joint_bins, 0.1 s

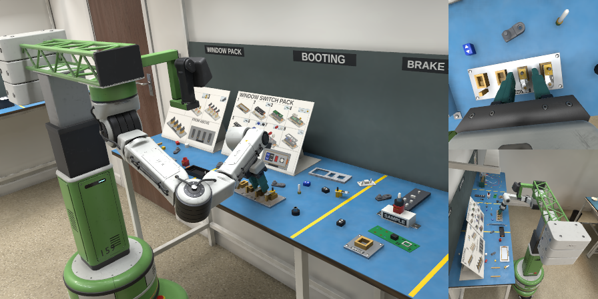R joints 5 66 -86 117 -117 84 18, 545 385 894, 0 35 -93, 100 -1 0, 36. Torso joints 394. Base. Camera 1516 -553 1581, -72 59 -37, 66 75 -10

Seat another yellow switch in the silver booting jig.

128 128 128 128 128 128 128 101 128 128 128 128
